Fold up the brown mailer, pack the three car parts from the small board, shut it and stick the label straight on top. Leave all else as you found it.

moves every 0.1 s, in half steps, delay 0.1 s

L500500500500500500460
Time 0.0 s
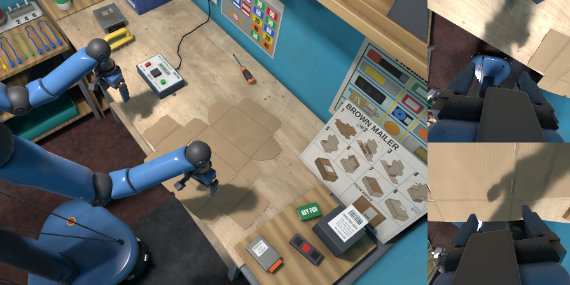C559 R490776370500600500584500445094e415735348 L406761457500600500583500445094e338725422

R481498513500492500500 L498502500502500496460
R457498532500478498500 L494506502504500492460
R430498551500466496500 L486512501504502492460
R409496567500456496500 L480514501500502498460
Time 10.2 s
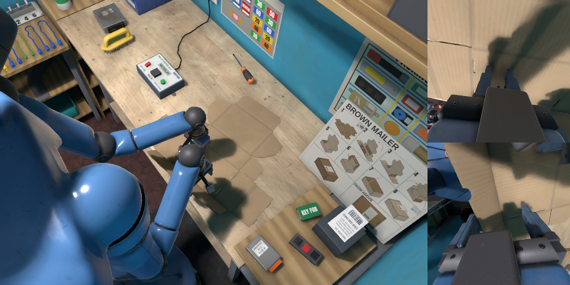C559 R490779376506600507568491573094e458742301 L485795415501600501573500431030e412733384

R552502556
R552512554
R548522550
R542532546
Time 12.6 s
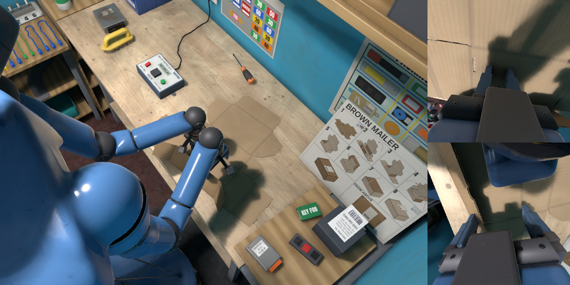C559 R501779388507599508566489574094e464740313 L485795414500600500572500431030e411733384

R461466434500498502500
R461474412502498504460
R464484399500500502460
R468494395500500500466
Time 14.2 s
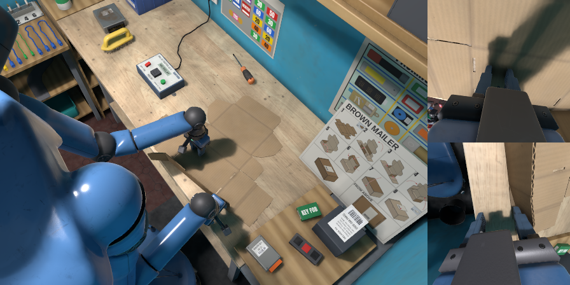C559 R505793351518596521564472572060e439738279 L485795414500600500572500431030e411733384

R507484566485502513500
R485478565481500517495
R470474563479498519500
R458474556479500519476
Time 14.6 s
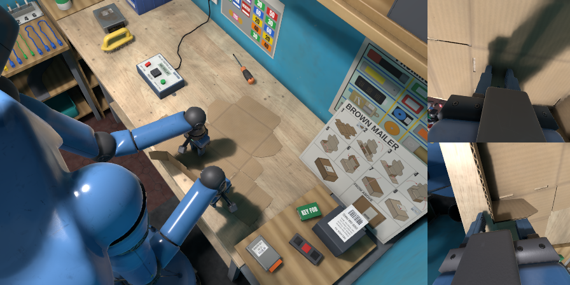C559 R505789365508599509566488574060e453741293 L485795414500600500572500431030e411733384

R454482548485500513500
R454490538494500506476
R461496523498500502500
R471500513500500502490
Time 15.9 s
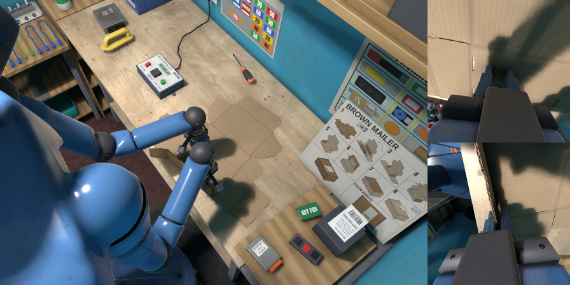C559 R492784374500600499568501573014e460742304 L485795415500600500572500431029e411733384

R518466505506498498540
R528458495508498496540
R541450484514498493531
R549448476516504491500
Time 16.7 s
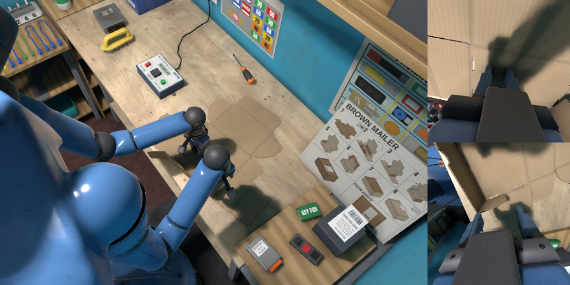C559 R510770371505599512586489550070e462741305 L485795415500600500573500431030e411733384

R556502504502558508500
R556502504502558510500
R556508510500558512500
R553516518495558514500 L498510502500500500540
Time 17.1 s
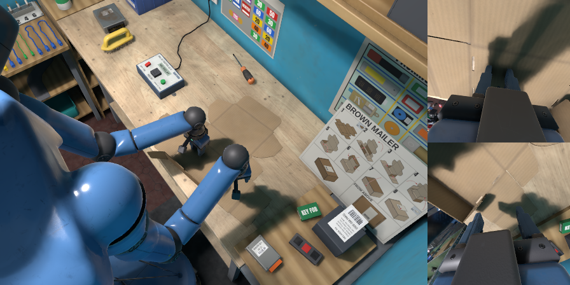C559 R522771372502599511600497507070e469740311 L485795415500600500573500431030e411733384

R549530532489556518500 L495490516
R544542544487556520500 L493468538498500498500
R544548554491556514500 L489466578494498496500
R544550558498556506500 L482482609492498494500
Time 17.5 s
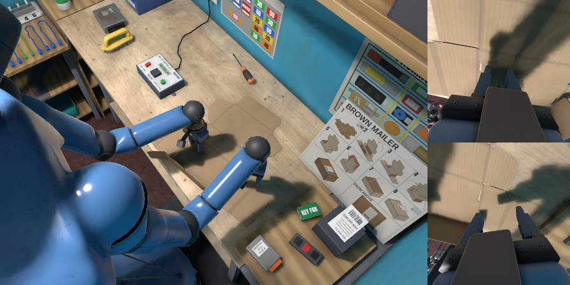C559 R533780381492600504593509464070e481735323 L484791424502600498573497432047e411732388

R542554558500556504500 L477492621492498492500
R538554554502552502500 L480498611494498492500
R523552535502532500500 L489518572
R505548516502512500500 L497538528498500498500
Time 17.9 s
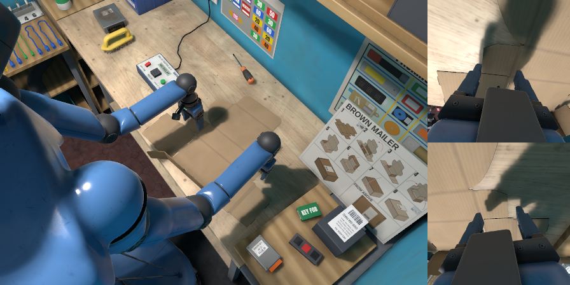C559 R540790391492599507575511435070e488731330 L480790445507600493574490433070e413729398

R498530504 L500528504
R498508500 L500508498
R492506506 L506504492
R486506511 L515502487
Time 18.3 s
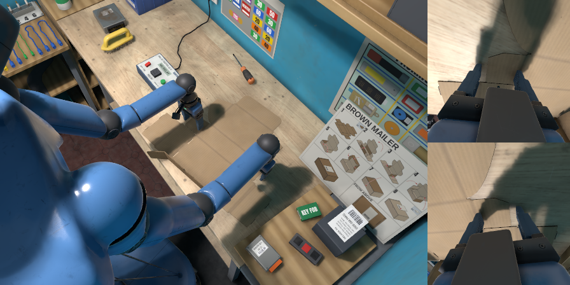C559 R540795393492599507573511433071e489729331 L480795447507599493573490433070e414727401

R481506515 L519502485500500500500
R481506515 L517502487
R486506511 L510502492
L506502494
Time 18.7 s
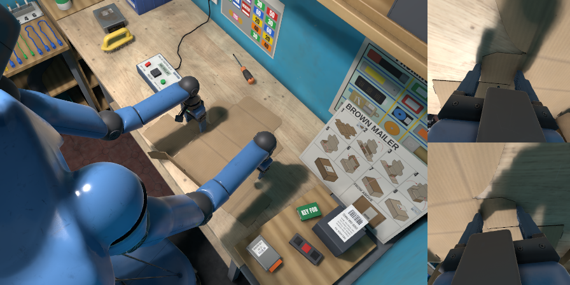C559 R538795394493600506573509432072e488730332 L482795445506600494574491433071e416727400

hold
hold
R490496508 L506492494
R488486508 L506482494
R488474510 L510472492
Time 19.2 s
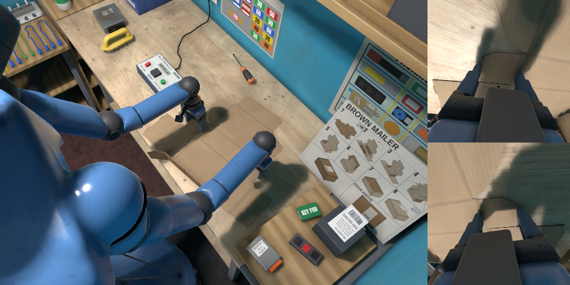C559 R538794394493600506573509432072e488730332 L482794445506600494574492433072e415727400

R486468511 L512468488
R481466513 L517466485
R481474513 L517474485
R496510500 L502508498
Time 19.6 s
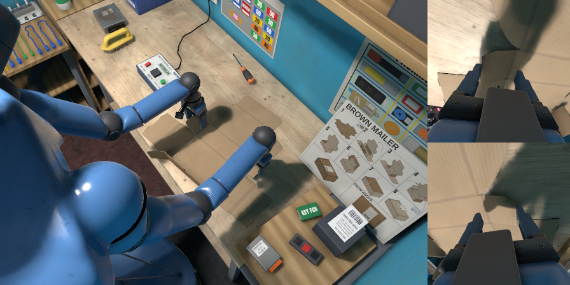C559 R537787396494600506573509432072e487730333 L483787444506600495574492433072e416727399

R510542488 L486540511
R508544492 L490542510
R498522502 L502522500
R488486508506500504500 L510486490494500494500
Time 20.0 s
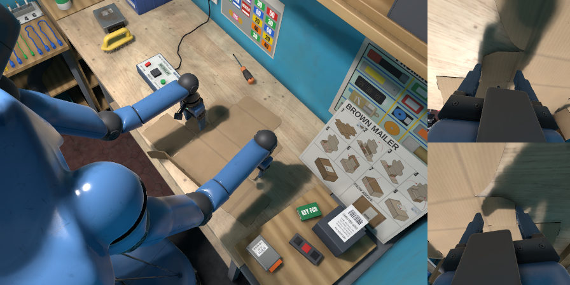C559 R538793394492599507573511433070e488730332 L482793445507600493573491433070e415727400

R481456513510500510497 L517456483490500488497
R473446521513498515500 L523446475489500486500
R467450527515498517500 L529450469485500483500
R463460533517498521500 L537460465481500479500
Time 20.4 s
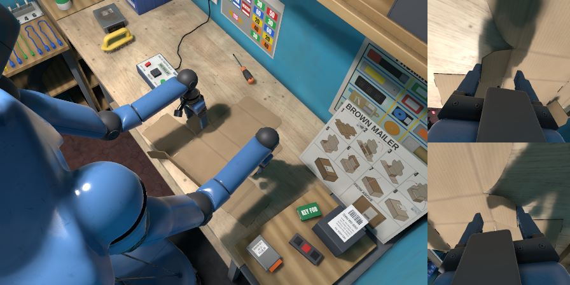C559 R534785398486598514572520434071e488730331 L485784442514598487572481434070e414727400

R461468536521500525477 L541468466477500477477
R456484540523500527500 L544486460475500475500
R454504540523500525487 L546502458477500473487
R461522534517500519500 L538522461483500481500
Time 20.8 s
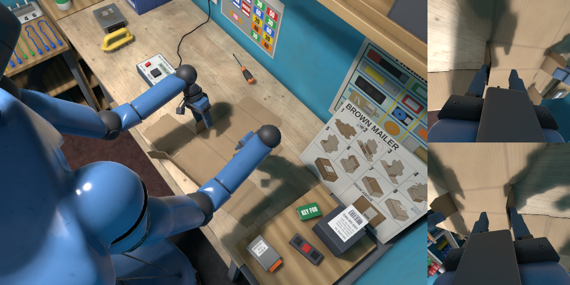C559 R526780406468591528567542439042e489730331 L494779434531591472567458439041e414727400

R467536527512500510500 L531536471490500488500
R475546521506500506500 L525546477494500494500
R481550517 L519548483
R490530510 L508530492
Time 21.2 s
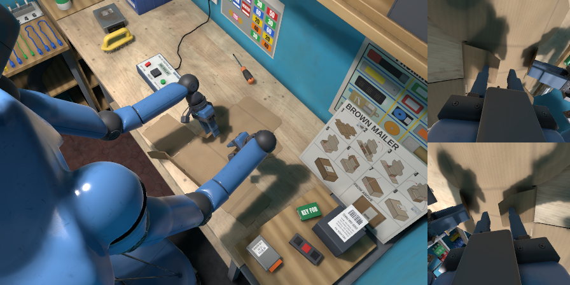C559 R519787411462586535563552442041e488730332 L501786428538586465563449442041e416727400

R498506502498500498500 L500506500502500500500
R508482490490500490500 L490480510510500510500
R521464481483500479500 L479462519519500521500
R529466475477500473500 L473466527527500527500
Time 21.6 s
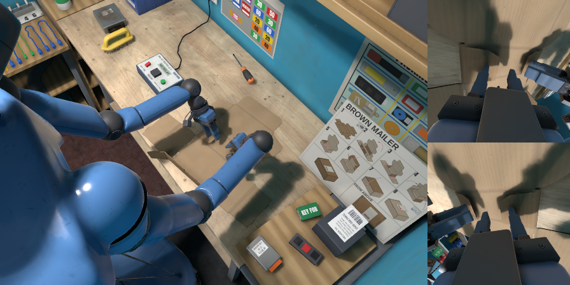C559 R520787411467589530566545440041e487730333 L500787428533589469566455440041e417726399

R535484469469500469489 L467484533529500533503
R551508464457498468500 L462506549528500545500
R561522466449496470460 L462522561526502553500
R545516482465498481500 L476516541515502537500
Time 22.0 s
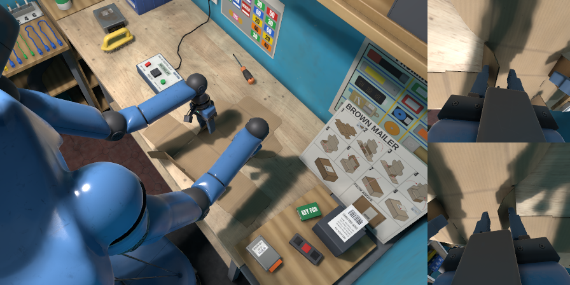C559 R529786404488599504573512433040e488726340 L492786437505599489574489433041e425721401

L491504516505500514500
R502500496
hold
hold
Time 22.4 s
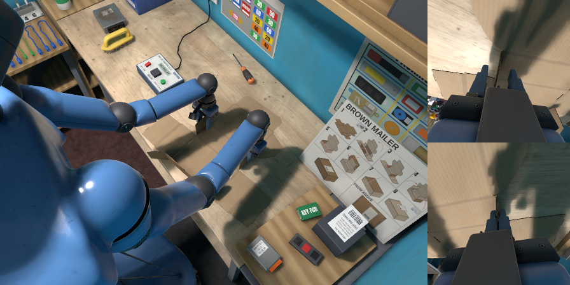C559 R533788403494600494574500432007e489725342 L491787441494600493574500433044e427719402

hold
hold
hold
hold
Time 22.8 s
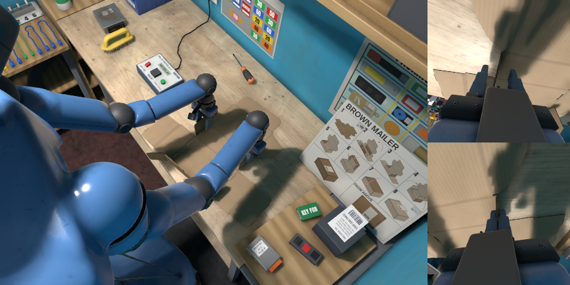C559 R533788402494600494574500433007e489725341 L490787441494600494574500433044e427719402

hold
R496496498
hold
hold
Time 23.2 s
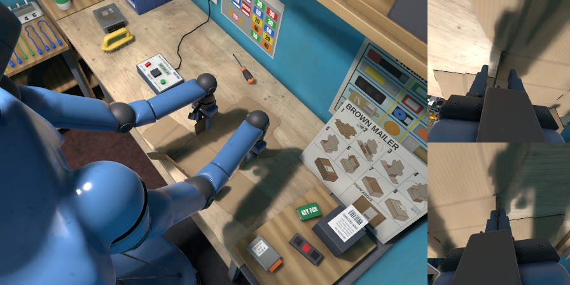C559 R533787402494600494574500432007e489725341 L490787441494600494574500433044e427719402

hold
hold
R494492498512500488500 L488492492496502504500
R488486496525500477500 L475486481492502508500
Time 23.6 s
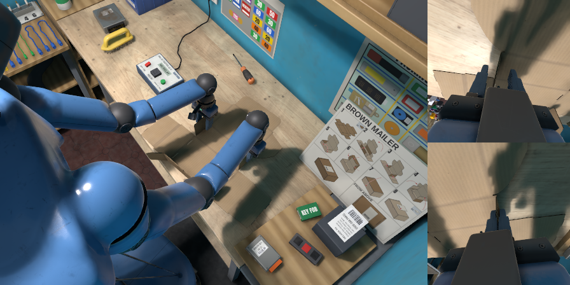C559 R533787402495600495574500433007e487727339 L490787440493600493574500433044e427719401

R482484491531500471500 L471484479492500508500
R480484491531500471500 L473484483492500508496
R480486493531500471500 L475488485492500508500
R482490493531500471500 L477494485492500508491
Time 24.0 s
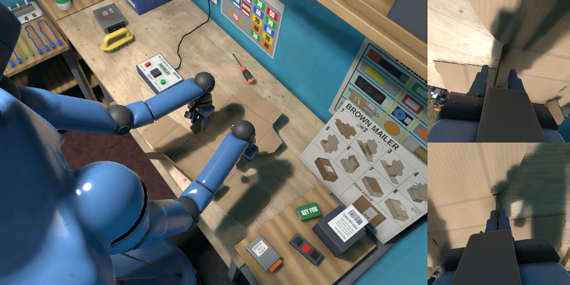C559 R530784401513598514574500433007e477735327 L485784437488599488573500432044e425720401

R482492493533500471500 L477496485492500508500
R482492493533500471500 L479496485492500508488
R482492489533500471500 L483498485494500506500
R484494487531500473500 L486500487496500504472
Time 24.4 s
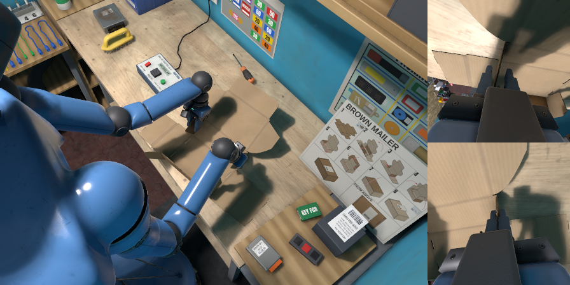C559 R525782399535586538574500433007e462741307 L479783433482597481573500432028e423722400

R490496490519500483500 L492500492
R496498496508500492500
R500500502
hold
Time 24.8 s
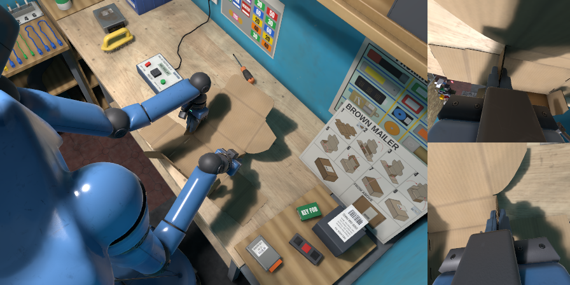C559 R523781397543578547574500432007e459742301 L478783432481596480573500432006e422723400

hold
hold
hold
R500498500502500498534
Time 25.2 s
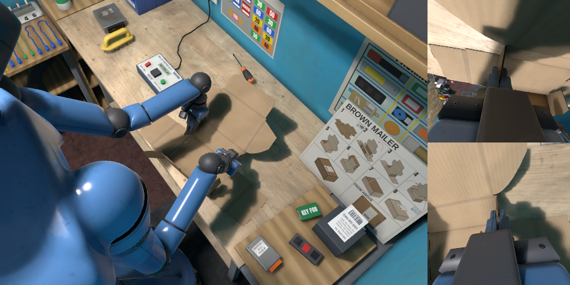C559 R524781397543577547574500432007e459742301 L478783432481596480574500432006e422723400

hold
R500500502
hold
hold
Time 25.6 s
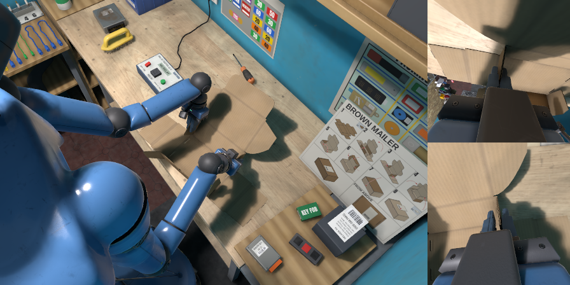C559 R524781398543577547574500432025e459742301 L478783432481596480573500432006e423722400

hold
R494480494 L498502496508500492500
R485450483 L492504490519502483500
R488442453492500506460 L489506486525502477500
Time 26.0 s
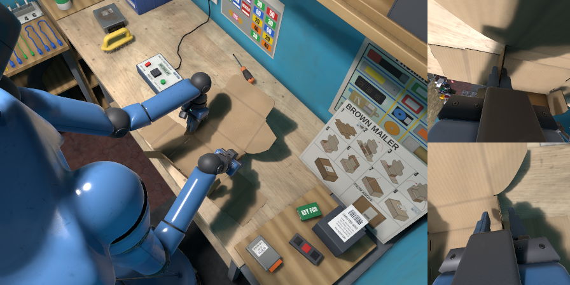C559 R523780397543577547574500432041e458742300 L478783432482597481573500432006e421724399

R504462410479500519500 L487508485527500475500
R521490383469500529500 L487510485527500475500
R535514375465502533500 L488512488527500475500
R549536384463502533500 L490516490527500477500
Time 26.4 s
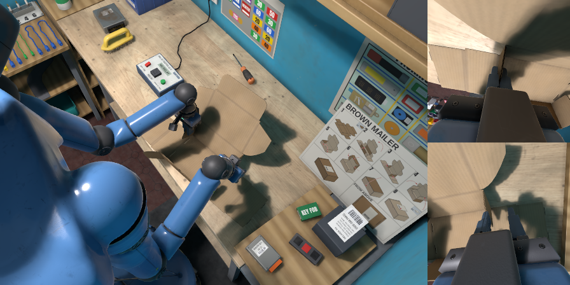C559 R524772376530589534574500432024e458742299 L475784428503600503573500432006e404736385

R560556398465500531500 L490518492525500477500
R566568410467500529500 L490520492525500477500
R567572417469502527500 L490524492525500477500
R555568436475502521500 L490528492523500479500
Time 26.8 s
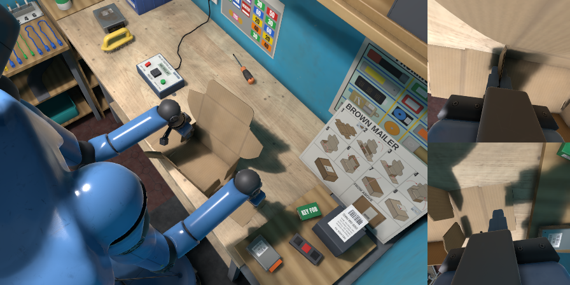C559 R536782357512598513574500432000e465741304 L474786427520596521573500432006e392740378

R527564467486500511500 L490532492523500479500
R510550488 L492530494517500485500
L494524498
R500504506498500500500
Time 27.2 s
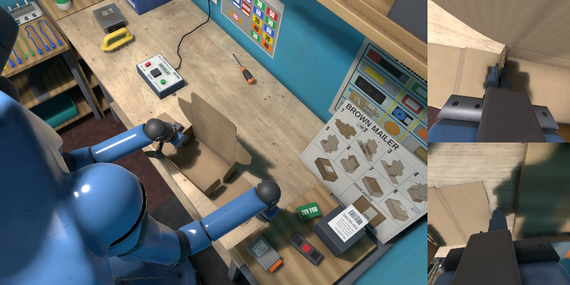C559 R543796348501600502573500432000e473740307 L472789425536585538573500432007e379742370

R494502512
R489502514
R488502512
R492502510
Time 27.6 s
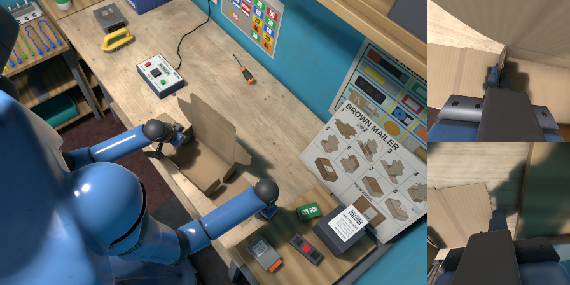C559 R541796349502600501573500432000e472740308 L472789425536585538573500432006e379742370

hold
hold
R494496506511502514500
R492490504523502525500
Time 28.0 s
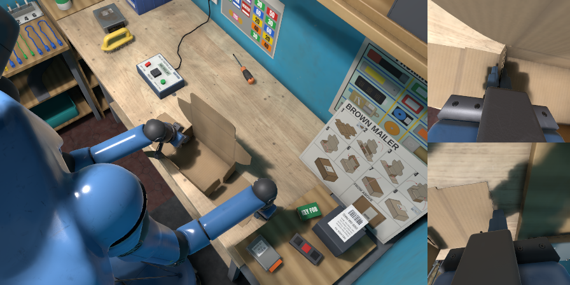C559 R541796349501600501573500432000e473740307 L472789425536585538573500432006e379742370

R492486504527500529500
R492484506527498529500
R492482510527498531500
R490480512527500531500
